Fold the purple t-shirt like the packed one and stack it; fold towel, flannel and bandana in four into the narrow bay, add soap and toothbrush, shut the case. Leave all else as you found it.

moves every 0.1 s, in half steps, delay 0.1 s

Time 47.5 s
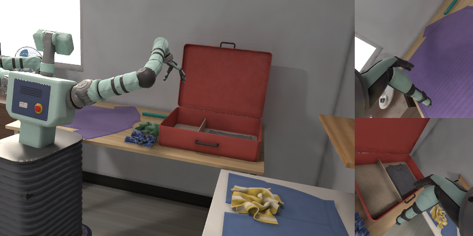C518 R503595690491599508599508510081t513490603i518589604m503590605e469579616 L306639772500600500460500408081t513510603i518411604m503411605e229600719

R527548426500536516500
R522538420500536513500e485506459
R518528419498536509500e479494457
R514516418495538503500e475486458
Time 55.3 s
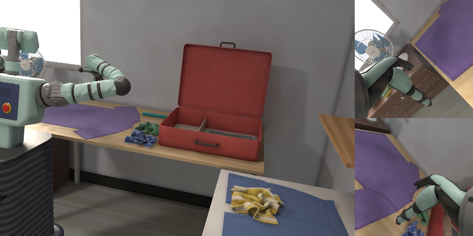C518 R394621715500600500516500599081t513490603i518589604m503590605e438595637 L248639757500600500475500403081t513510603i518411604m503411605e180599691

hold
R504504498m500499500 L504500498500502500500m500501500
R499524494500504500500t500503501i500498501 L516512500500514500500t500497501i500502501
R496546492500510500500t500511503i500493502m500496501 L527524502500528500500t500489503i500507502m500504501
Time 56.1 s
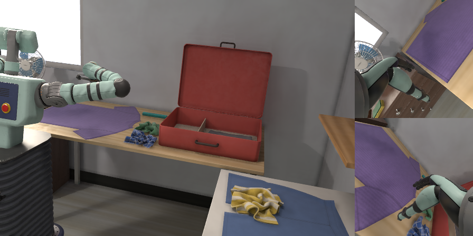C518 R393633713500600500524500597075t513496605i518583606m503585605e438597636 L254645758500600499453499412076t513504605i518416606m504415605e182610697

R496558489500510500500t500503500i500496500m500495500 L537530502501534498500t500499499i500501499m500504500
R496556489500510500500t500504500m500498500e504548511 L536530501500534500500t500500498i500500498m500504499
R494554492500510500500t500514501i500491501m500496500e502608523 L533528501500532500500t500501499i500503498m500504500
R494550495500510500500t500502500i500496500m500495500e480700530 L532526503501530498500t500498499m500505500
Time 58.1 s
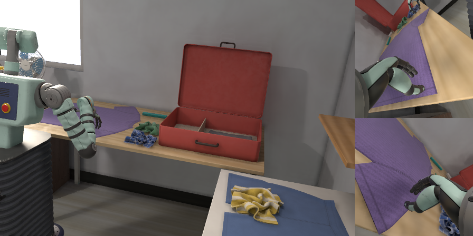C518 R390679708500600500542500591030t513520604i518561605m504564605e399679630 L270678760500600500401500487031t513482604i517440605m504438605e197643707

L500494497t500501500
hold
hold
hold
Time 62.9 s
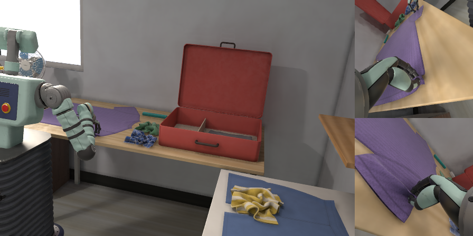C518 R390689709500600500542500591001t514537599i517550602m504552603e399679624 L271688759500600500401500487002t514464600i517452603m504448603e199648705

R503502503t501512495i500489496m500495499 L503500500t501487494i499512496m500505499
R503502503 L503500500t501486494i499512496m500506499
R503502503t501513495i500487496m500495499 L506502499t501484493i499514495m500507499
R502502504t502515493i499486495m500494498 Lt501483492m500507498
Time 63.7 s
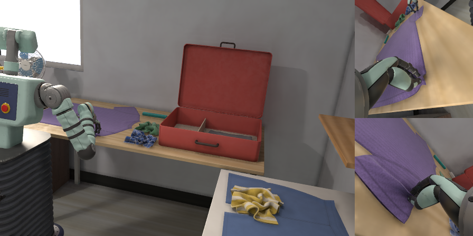C518 R390688710500600500541500591000t514537601i516548604m503548604e400678625 L273688760500600500401500487000t515465602i523455604m503453603e200649706

R505504504 Li493511495
R504502501 L503502500t503480490i493511495
R503502500 Li494512494m501507497
Ri503483493m500493497 Lt505480490i497515493m501508497
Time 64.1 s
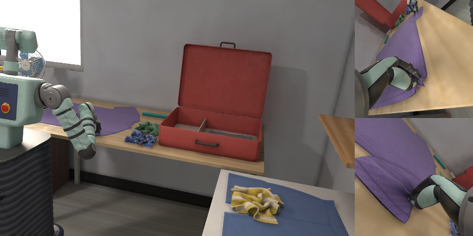C518 R391688711500600500541500591000t512537601i513549604m504548604e400678626 L273688760500600500401500487000t511463601i519456604m503453603e200649707

Li500516492
hold
Rt504520490 L500504497
hold
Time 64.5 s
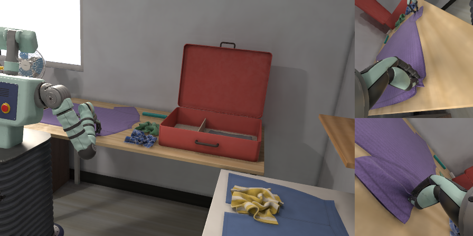C518 R391688711500600500541500591000t512536601i514549604m503547604e400678626 L273688760500600500401500487000t510462601i518457604m503453604e200649707

hold
hold
R503492500 L500496500
R502482501 L500488500
R502474501i503482492m501493497 L502482501t506480490
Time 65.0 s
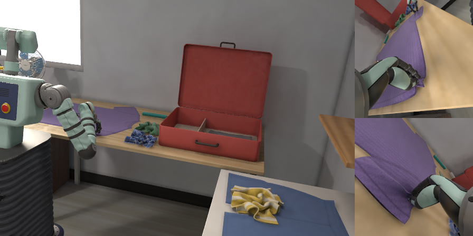C518 R391687711500600500541500591000t513537602i514549604m503547604e400679627 L273688760500600500401500487000t510462601i519457604m503453604e200649707

R500470500 L502478501m501509496
R500470500t503520490 L500476500
R502472501 L500478500m501510496
R502482501 Li497515493
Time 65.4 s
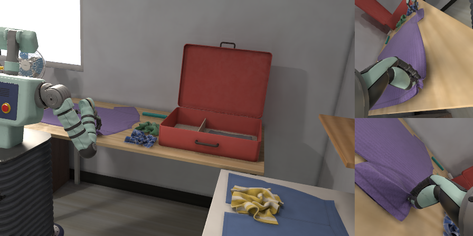C518 R391682712500600500542500591000t513537602i515549605m504547604e399679631 L273684761500600500401500487000t510461601i519458604m503452605e200647708

Rm500492496
Rt503521489 Lm501510495
L500496497t506480489i497515492
Lm501510495
hold
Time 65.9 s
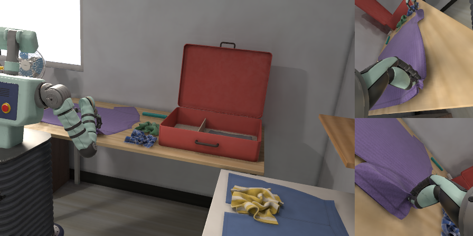C518 R391680712500600500542500591000t513537602i515549605m503547604e399679632 L273683761500600500401500487000t510461601i519459604m503453605e200646708

hold
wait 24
R502482504 L502488501
R504468514 L502480507
R505464519 L504478511
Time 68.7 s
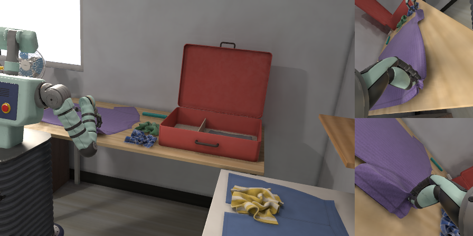C518 R391678713500600500541500591000t513537602i515549605m503547604e399679634 L274681761500600500401500487000t510461601i519459604m503453605e200645709

R505466522 L504478511
R508466525 L504478511
R508468525 L504480514
R508470528 L504480517
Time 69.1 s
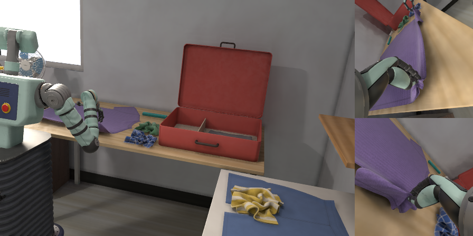C518 R393671719500600500542500591000t513537602i515549605m503547604e399677644 L274677764500600500401500487000t510460601i519459604m503453605e201643712

R510470532 L504480517
R510472535 L506482518
R509474536 L507484519
R511476537 L506484521
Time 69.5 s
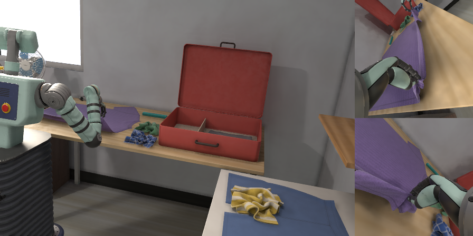C518 R395666726500600500542500591000t513537602i515549605m503547604e400674654 L276674769500600500401500487000t510460601i519459604m503453605e203641715

R511478537 L506484521
R511480540 L506488521
R511482543 L506488524
R512484541 L506488524
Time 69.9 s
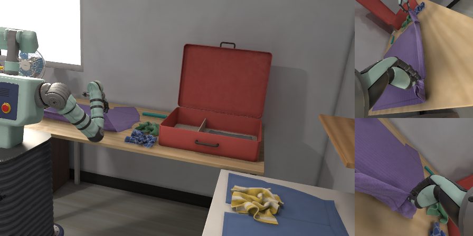C518 R398662736500600499542501591000t513537602i515549605m503547604e402670662 L277672774500600500401500487000t510460601i519459604m503453605e207640719

R512486541 L506490524
R511488543 L506492524
R511492546 L506494524
R513494544 L508496525
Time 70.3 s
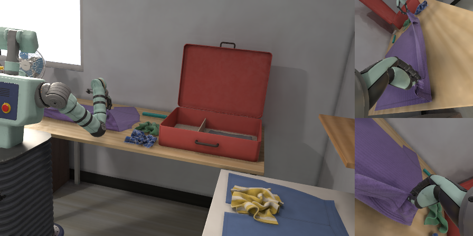C518 R400660746500600499542501591000t513537602i515549605m503547604e403665670 L279670780500600500401500487000t510460601i519459604m503453605e211639722

R513496544 L508496525
R513500544 L506496524
R511502543 L506498524
R511502540 L506500524
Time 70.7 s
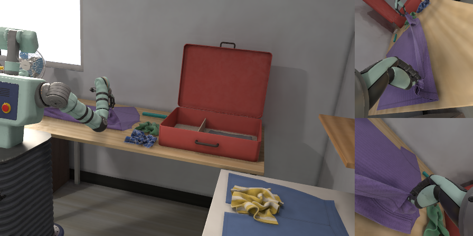C518 R403660757500600499542501591000t513537602i515549605m503547604e403660676 L280671786500600500401500487000t510460601i519459604m503453605e216638725

R511506540 L506500524
R511508540 L506504521
R511510540 L506504521
R511512537 L506506521
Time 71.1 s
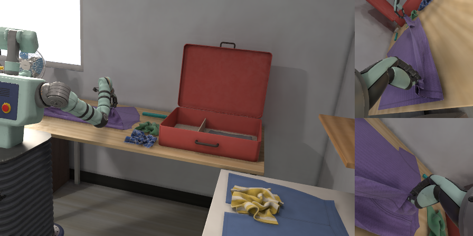C518 R406662766500600499542501591000t513537602i515549605m503547604e403655681 L282672792500600500401500487000t510460601i519459604m503453605e222637728

R510514535 L506506518
R510516532 L504508517
R509518530 L504508517
R507520529 L506508515
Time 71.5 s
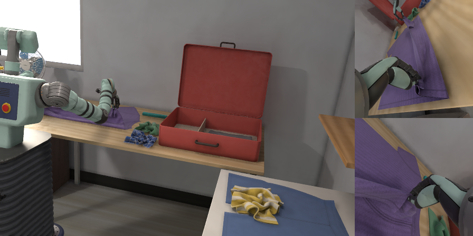C518 R408666775500600499542501591000t513537602i515549605m503547604e402651685 L283674796500600500401500487000t510460601i519459604m503453605e227637731

R507522526 L504510514
R505522522 L504510511
R505524519 L502512510
R504524517 L502512507
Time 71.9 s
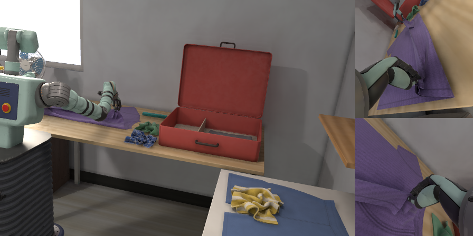C518 R410672781500600499542501591000t513537602i515549605m503547604e401648688 L284677800500600500401500487000t510460601i519459604m503453605e232636732

R504526514 L503512505
R504526511 L502512504
R502526507 L500514503
R500526503 L502514501
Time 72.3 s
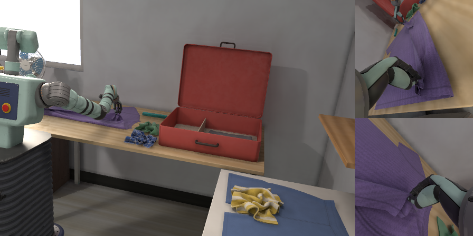C518 R410678785500600500542500591000t513537602i515549605m503547604e399647690 L284681802500600500401500487000t510460601i519459604m503453605e236637733

R500524500 L501512498
R500514500 L500506497
hold
hold
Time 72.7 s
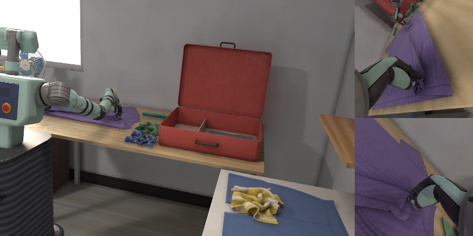C518 R411683786500600500542500591000t513537602i515549605m503547604e398648690 L284684802500600500401500487000t510460601i519459604m503453605e237637733

R498496496
hold
hold
L499496494
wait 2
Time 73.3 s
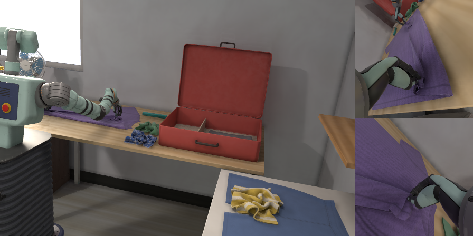C518 R411683785500600500542500591000t513537602i515549605m503547604e398648690 L284684802500600500401500487000t510460601i519459604m503453605e237637733

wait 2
R499498494 L498500490
R498502490 L494502485
R498504490 L493502484
R498502490 L493504484
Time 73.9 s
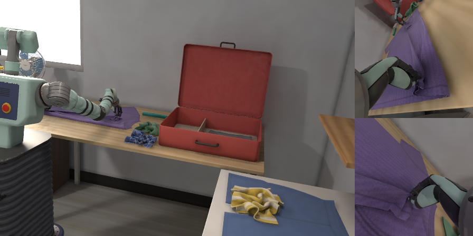C518 R410684785500600500542500591000t513537602i515549605m503547604e398649689 L284684801500600500401500487000t510460601i519459604m503453605e235639732

R498502490 L496504483
R498502490 L496504483
R498500493
hold
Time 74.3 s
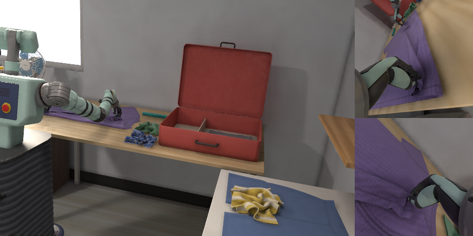C518 R410685783500600500542500591000t513537602i515549605m503547604e399650688 L283686798500600500401500487000t510460601i519459604m503453605e232641730

hold
hold
Rt503519491i502482493m501493497 L498498496t506482491i498513493
R498498496t501509496i502489496m501497498 L497498497t504492497i498506497m500506497
Rt500496501i503498499m501503500 L494500498t504507502i499494500m500499499
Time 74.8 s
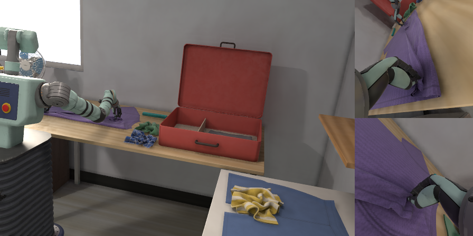C518 R410685783500600500542500591000t513537602i514549605m503547604e399650688 L283686797500600500401500487000t509459601i518459604m503452605e231641730

Rt500491502i503502500m500504501 L496500499t504511504i501492502m501500500
Rt499486502i502507500m500508501 L496498499t505518504i501486502m501495500
R498496496t499489502i501505501m500505501 Lt507515504i500490502m500498500
Rt500491501i500507501m500507501 L495496496t505516501i500490500m500492499
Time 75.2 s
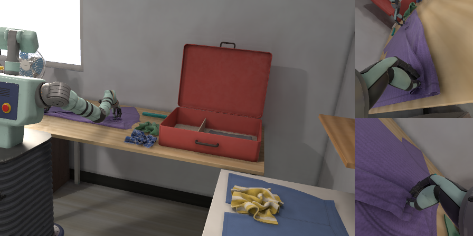C518 R410685783500600500542500591013t513527604i518552605m503553605e399651688 L282686798500600500401500487010t512471604i518449605m504449605e231641730

R499496494t500497500i500503500m500502500 Lt503509500i500497500m500496500
Rt500494500i500506500m500506500 L497498497t502512499i500492499m500491499
R500496497t500499500i500501500m500501500 L497496497t500507499i500495499m500497500
R500484497t500495500i500505500m500505500 L498486499t499508499i500492499m500494500
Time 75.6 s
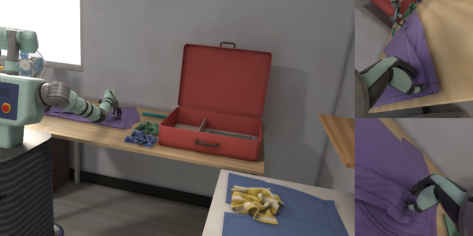C518 R410685783500600500542500591025t513520604i518558605m503558605e399651687 L281686798500600500401500487029t516483604i518442605m504442604e231641730

R498472496t500498500i500502500m500502500 L498472499t499507499i500494500m500495501
R500466497t500495500i500505500m500505500 L497466500t498501500i500498501m500496501
R500464497 L499462502t498496501m500499501
R500450503 L502446507
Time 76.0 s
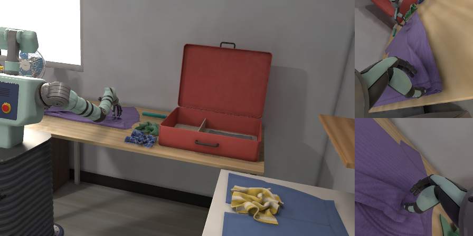C518 R410680783500600500542500591033t513517604i518562605m503562605e399650688 L281681798500600500401500487040t514489604i518436605m504437605e230639730

R502436507t500499500 L506432515t499496501i500501500m500501500
R504428508 L506426518
R502432507 L506428515
R502456501 L502454507
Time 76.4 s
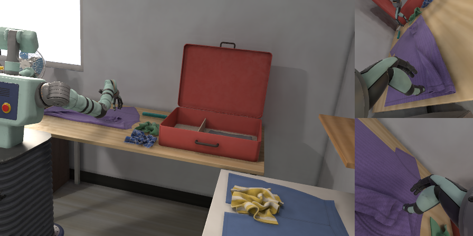C518 R410667785500600500542500591036t513515604i518564605m503564606e399645691 L282667802500600500401500487034t513484605i518437605m504438606e232632734

R501484498 L500482500
hold
hold
hold
B503500500
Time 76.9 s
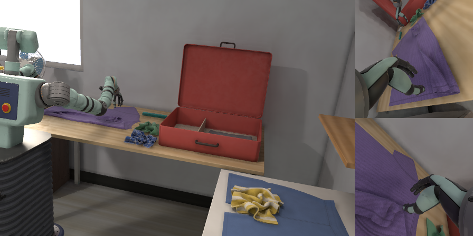C518 R410664785500600500542500591036t513515604i518564605m503564606e399642693 L282664803500600500401500487034t513484605i518437605m504438606e233629735

B511500500
B520500499
B521500499
B513500500
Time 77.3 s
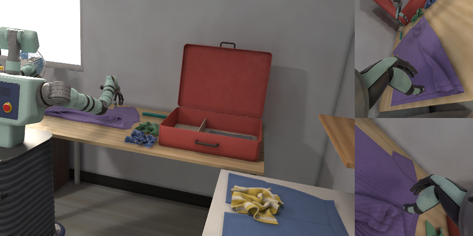C518 R411663788500600501542499591036t513515604i518564605m503564606e400642697 L283663807500600501401500487034t513484605i518437605m504438606e235629740

hold
B501500500
B502501500
B503501500
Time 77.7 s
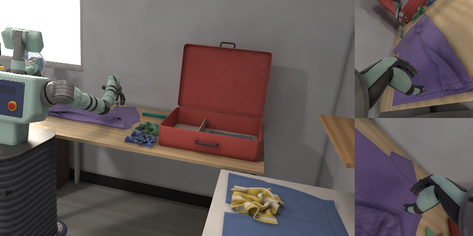C518 R413663793500600500542500591036t513515604i518564605m503564606e402642700 L284663811500600500401500487034t513484605i518437605m504438606e234629743

B504500500
B505500500
B506500500
B507500499
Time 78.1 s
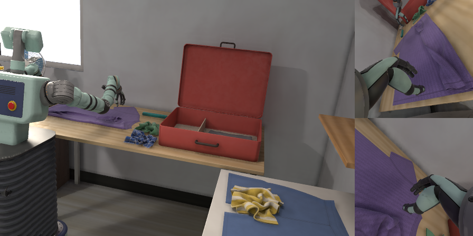C518 R413664795500600500542500591036t513515604i518564605m503564606e402642702 L284664813500600500401500487034t513484605i518437605m504438606e236629745

B508500499
B508500500
B509500500
B510500500
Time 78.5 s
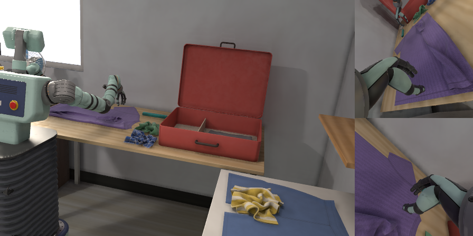C518 R414663797500600500542500591036t513515604i518564605m503564606e403642705 L285663816500600500401500487034t513484605i518437605m504438606e237629748

B510500500
B510500500
B510500499
B510500499
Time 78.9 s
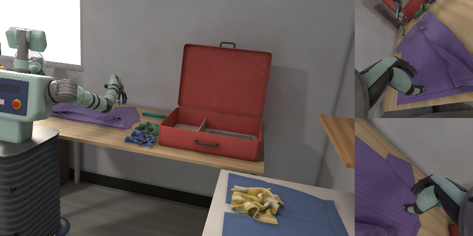C518 R415664802500600500542500591036t513515604i518564605m503564606e404642709 L287664820500600500401500487034t513484605i518437605m504438606e238629752

B511500500
B511500500
B510500500
B510500500
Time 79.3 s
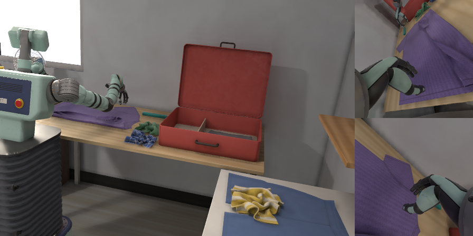C518 R417664806500600500542500591036t513515604i518564605m503564606e405642714 L288664825500600500401500488034t513484605i518437605m504438606e239629757

B510500499
B509500499
B508500500
B508500500
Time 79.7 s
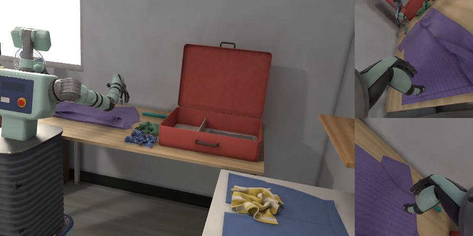C518 R418664810500600500542500591036t513515604i518564605m503564606e406642718 L289664829500600500401500488034t513484605i518437605m504438606e240629761

B507500500
B506500500
B505500500
B505500500
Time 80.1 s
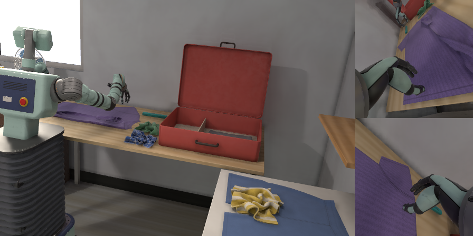C518 R419664813500600500542500591036t513515604i518564605m503564606e407642721 L290664832500600500401500488034t513484605i518437605m504438606e241629764

B504500500
B503500500
hold
hold
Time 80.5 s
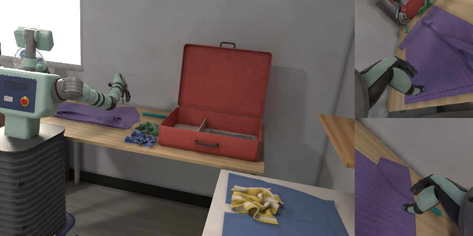C518 R419664815500600500542500591036t513515604i518564605m503564606e407642723 L291664834500600500401500488034t513484605i518437605m504438606e242629766

hold
hold
B501500500
hold
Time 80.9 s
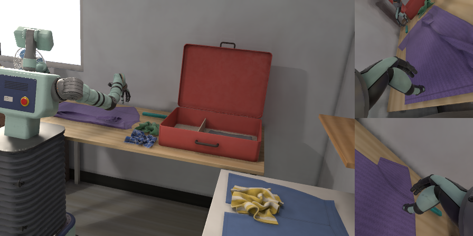C518 R419663815500600500542500591036t513515604i518564605m503564606e408642723 L291663834500600500401500488034t513484605i518437605m504438606e241629766

B502500500
hold
B502500500
B503500499
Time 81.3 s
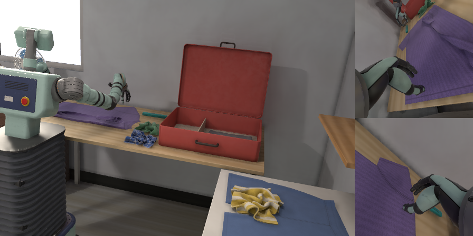C518 R419664816500600500542500591036t513515604i518564605m503564606e408642723 L291664835500600500401500488034t513484605i518437605m504438606e242629767

B503500499
B503500500
B504500500
B504500500
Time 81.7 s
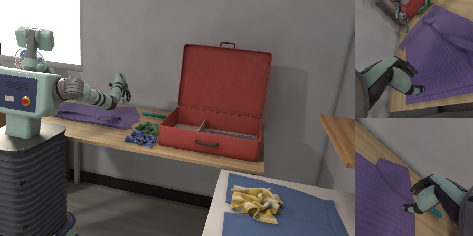C518 R420664817500600500542500591036t513515604i518564605m503564606e408642724 L291664836500600500401500488034t513484605i518437605m504438606e242629768

B504500500
B504500500
B505501500
B505501500
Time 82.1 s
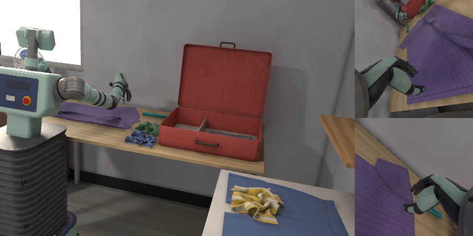C518 R420664818500600500542500591036t513515604i518564605m503564606e409642726 L292664838500600500401500488034t513484605i518437605m504438606e243629770

B505500500
L500498497 B499500500
B491500500
B488500500
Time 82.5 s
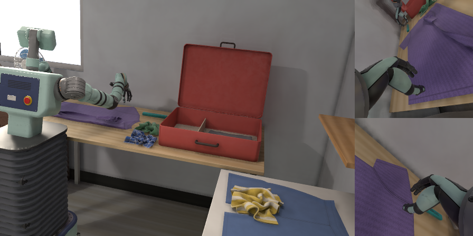C518 R421664820500600500542500591036t513515604i518564605m503564606e409642727 L293664839500600500401500488034t513484605i518437605m504438606e243629771

hold
hold
hold
hold
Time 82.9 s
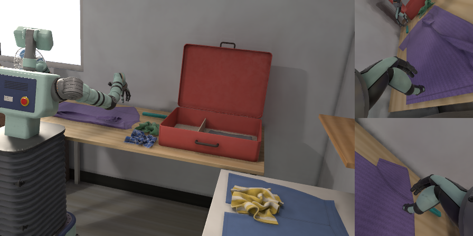C518 R419663816500600501542499591036t513515604i518564605m503564606e408642724 L291663835500600501401500488034t513484605i518437605m504438606e242629768

hold
hold
hold
hold
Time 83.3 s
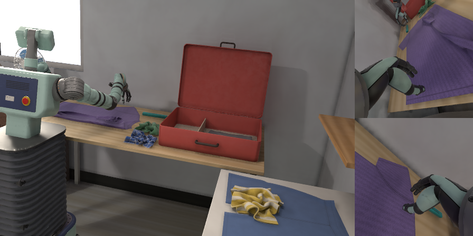C518 R420664817500600500542500591036t513515604i518564605m503564606e408642724 L292663836500600500401500488034t513484605i518437605m504438606e242629768

hold
hold
hold
hold
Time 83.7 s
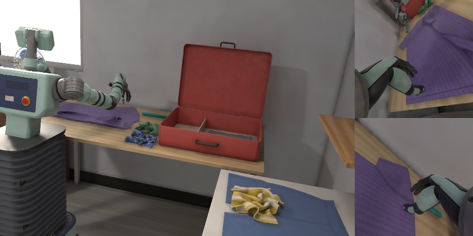C518 R420664817500600500542500591036t513515604i518564605m503564606e408642724 L292664836500600500401500488034t513484605i518437605m504438606e242629768

hold
hold
hold
R500494497 L500494497
Re501504506 Le503504505
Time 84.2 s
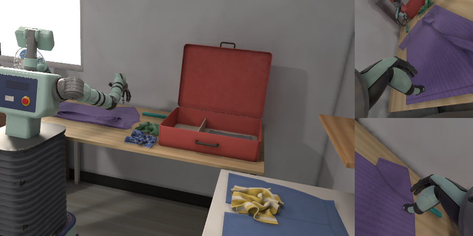C518 R420664817500600500542500591036t513515604i518564605m503564606e408642724 L291663836500600500401500488034t513484605i518437605m504438606e242629768

Re502512510 L499494494e499512507
R500496497e503520513 Le495518509
R500492497e504524514 Le494520513
Re506530518 L500494497e493526515
